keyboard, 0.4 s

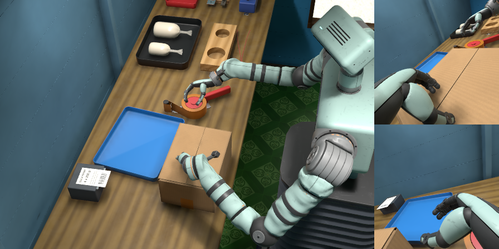R -54 1421 1440, -41 49 -77, -86 8 51, 40, tips 13 13 105, 17 66 105, 4 66 105. L -58 1426 1116, 22 93 30, 74 5 -67, 51, tips 12 -7 104, 18 -70 106, 3 -71 105. Base. Camera 1585, -4 73 68, 100 5 0

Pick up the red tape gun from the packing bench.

R> d25 f30 w82 e17 j3 L> z2 thumb 0 -2 -1 middle -1 0 1
